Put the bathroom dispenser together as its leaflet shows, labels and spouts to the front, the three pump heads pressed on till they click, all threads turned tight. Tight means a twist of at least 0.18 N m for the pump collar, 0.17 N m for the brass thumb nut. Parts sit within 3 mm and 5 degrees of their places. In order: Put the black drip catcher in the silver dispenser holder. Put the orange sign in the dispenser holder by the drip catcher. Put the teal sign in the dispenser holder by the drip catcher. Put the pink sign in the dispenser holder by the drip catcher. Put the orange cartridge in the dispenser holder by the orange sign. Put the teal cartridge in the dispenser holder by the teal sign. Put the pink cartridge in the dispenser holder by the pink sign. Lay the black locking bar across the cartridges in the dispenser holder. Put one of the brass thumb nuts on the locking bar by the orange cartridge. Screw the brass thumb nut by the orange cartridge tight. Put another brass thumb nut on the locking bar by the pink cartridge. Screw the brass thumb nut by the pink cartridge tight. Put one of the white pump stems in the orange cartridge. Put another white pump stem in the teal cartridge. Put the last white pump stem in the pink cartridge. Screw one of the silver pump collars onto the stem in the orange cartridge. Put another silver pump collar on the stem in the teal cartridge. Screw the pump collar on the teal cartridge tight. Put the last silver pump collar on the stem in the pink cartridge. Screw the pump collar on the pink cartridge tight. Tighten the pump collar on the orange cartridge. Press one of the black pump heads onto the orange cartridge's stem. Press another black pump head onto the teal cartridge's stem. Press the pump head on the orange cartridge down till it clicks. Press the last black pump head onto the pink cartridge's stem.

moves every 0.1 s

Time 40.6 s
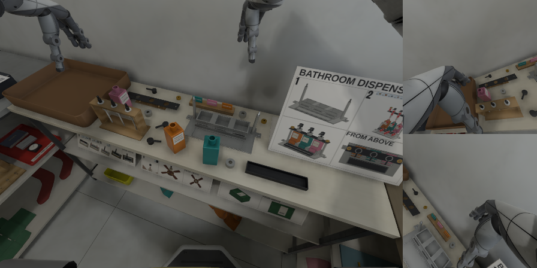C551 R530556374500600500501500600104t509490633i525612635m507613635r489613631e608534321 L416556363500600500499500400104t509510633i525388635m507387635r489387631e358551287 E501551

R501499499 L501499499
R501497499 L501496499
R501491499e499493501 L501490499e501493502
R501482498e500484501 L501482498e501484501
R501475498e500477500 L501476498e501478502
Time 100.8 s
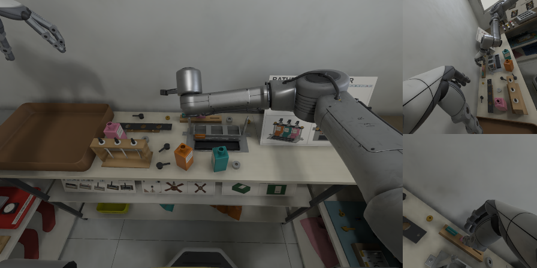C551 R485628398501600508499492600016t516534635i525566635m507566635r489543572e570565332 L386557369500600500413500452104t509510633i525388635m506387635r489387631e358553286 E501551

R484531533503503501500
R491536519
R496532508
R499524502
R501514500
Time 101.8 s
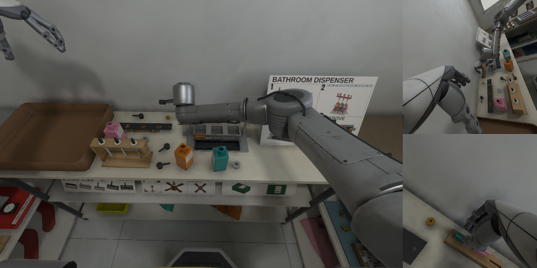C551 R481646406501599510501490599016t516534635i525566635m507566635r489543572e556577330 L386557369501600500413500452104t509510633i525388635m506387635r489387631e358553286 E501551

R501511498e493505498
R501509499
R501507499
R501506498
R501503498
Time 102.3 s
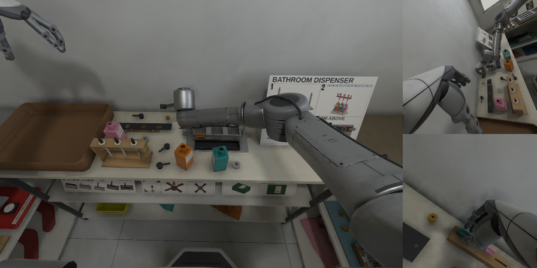C551 R481651406501599510501490599016t516534635i525566635m507566635r489543572e554580329 L386557369501600500413500452104t509510633i525388635m506387635r489387631e358553286 E501551

hold
hold
Rt501505500i500497500m500497500
Rt501506500i500496500m500495500
Rt501506500i500495500m500495500
Rt501505500i500495500m500495500
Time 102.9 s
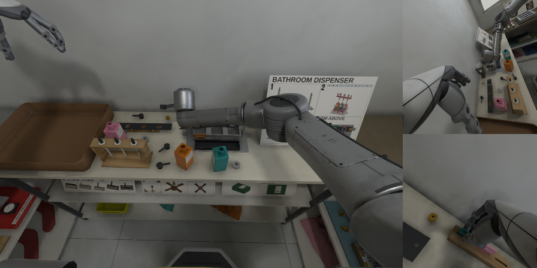C551 R481651406501599510501490599006t517540635i526562635m507562635r489543572e554580328 L386557369501600500413500452104t509510633i525388635m506387635r489387631e358553286 E501551

Rt501505500i500495500m500495500
Rt501505500i500495500m500495500
Rt500503499i500499499m500498499
Rt501510496i499496498m499496497r500500498
Rt502517493i498494497m499494496r500500497
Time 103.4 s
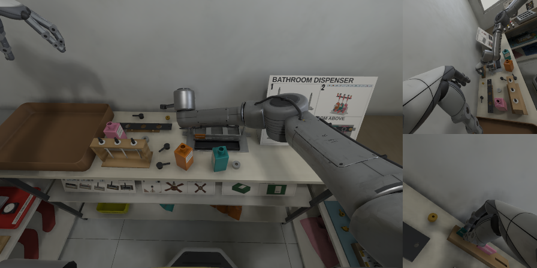C551 R481651406501599510501490599001t517542635i526559635m507559635r489543571e554580329 L386557369501600500413500452104t509510633i525388635m506387635r489387631e358553286 E501551

Rt502518493i498492497m499492496r500500497
Rt502517494r500500497
R501496499t501516494r500500497
R501492499t501516494r500500497
R501486499t501516494r500500497
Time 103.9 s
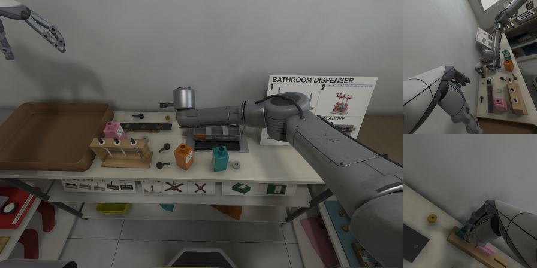C551 R481650406501599510501490599000t517544634i526559635m507558635r490543566e555579329 L386557369501600500413500452104t509510633i525388635m506387635r489387631e358553286 E501551

R501481499t501516494r500501497
R504477496500501500500t501516494r500501497
R509475492t501516494r500501497e513485505
R517475484500500499500t501516494i498491497
R528479474499500498500t501516494r500501499
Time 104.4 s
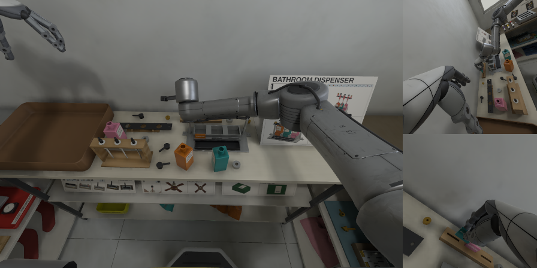C551 R486637401501599511502489599000t517543634i526559635m507558635r489545561e563572331 L386557369501600500413500452104t509510633i525388635m506387635r489387631e358553286 E501551

R535483468498500498500t501516494r499502499
R537488465498499498500t501516494e542491496
R537491464498499497500t501516494e540491494
R538493464498500497500t501516494e539492492
R537499465498500497500t501516494e536497490
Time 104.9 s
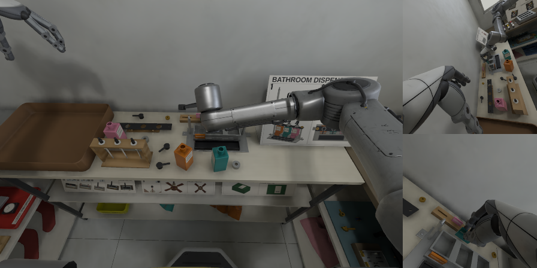C551 R505632383505599510500490600000t517543634i526559635m507558635r489547560e586568329 L386557369501600500413500452104t509510633i525388635m506387635r489387631e358553286 E501551

R535509467498500497500t501516494e531502489
R528521472t500516494
R519528482498500498500t500516494
R511529489t500516494
R505522494t500516494
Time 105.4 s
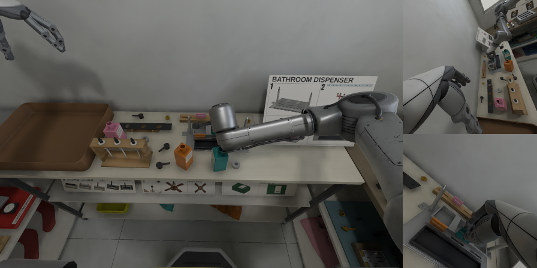C551 R515642373508599508500492600000t517543634i526559635m507558635r489547560e597573323 L386557369501600500413500452104t509510633i525388635m506387635r489387631e358553286 E501551

R502513497t500516494
Rt500516494
R501500499t500516494
Rt500516494
R501499499t500516494
R501500499500499500500t500516494m500493497
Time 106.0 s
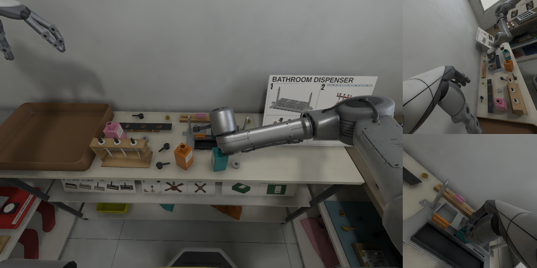C551 R516646373508599507500493600000t517543634i526559635m507558635r489547560e597576322 L386557369501600500413500452104t509510633i525388635m506387635r489387631e358553286 E501551

R501501499500498500500t500516494
R501501499500498501500t500516494
R502501499t500516494
R501501499t500516494
R501502499t500516494e497498502
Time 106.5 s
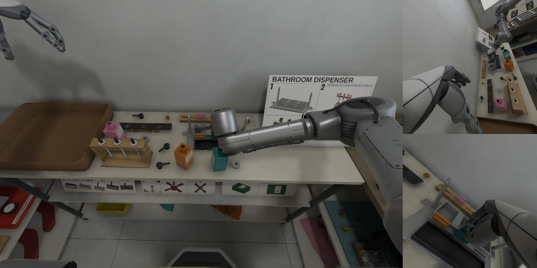C551 R516647373507599507498493600000t517543634i526559635m507558635r489547560e597576322 L386557369501600500413500452104t509510633i525388635m506387635r489387631e358553286 E501551

R500502499t500516494e497498502
R500502499t500516494
R501503499t500516494
R502503499500499502500t500516494
R503503499500499503500t499516494
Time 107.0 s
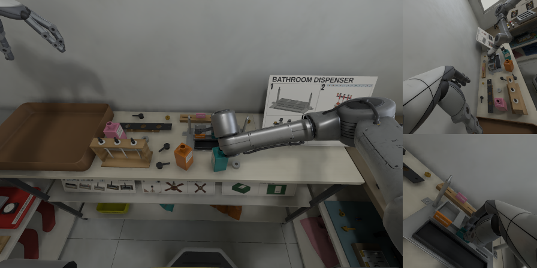C551 R516649373506600507497493600000t517543634i526559635m507558635r489547560e598576322 L386557369501600500413500452104t509510633i525388635m506387635r489387631e358553286 E501551

R503503499500500504500t499516494
R503504499500501504500t499516494
R503504499500500503500t499516494
R502502499501500502500t499516494
Rt499516494
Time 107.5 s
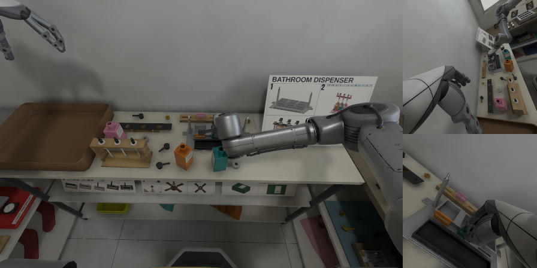C551 R517651373501600508498492600000t517543634i526559635m507558635r489547560e600579320 L386557369501600500413500452104t509510633i525388635m506387635r489387631e358553286 E501551

Rt499516494
Rt499516494
Rt499516494
Rt500508497i499496498m499496498
Rt500499500i500499500m500499500
Ri500501500m500501500
hold
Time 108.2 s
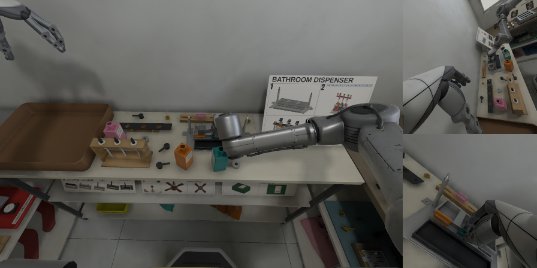C551 R517651373501600508498492600001t517541635i526559635m507558635r489547560e600579320 L386557369501600500413500452104t509510633i525388635m506387635r489387631e358553286 E501551

Rt500501500i500502500m500502500
Rt500500499i500502500m500502500
Rt499496499i500506500m500506500
Ri500506500m500506500
R501500499i500506500
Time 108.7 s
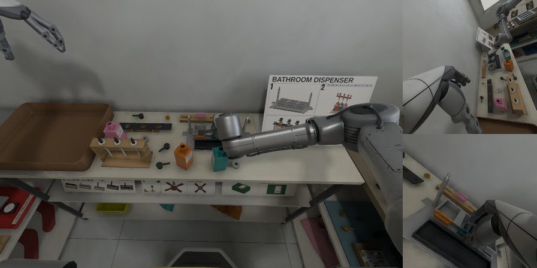C551 R517651373501600508498492600010t517538634i525564635m507564635r489547560e600579320 L386557369501600500413500452104t509510633i525388635m506387635r489387631e358553286 E501551

Rt500499500i500501500m500501500
Ri500499500m500499500r500498505
Rr501497507
Ri500499500r501497507
Rr500499506
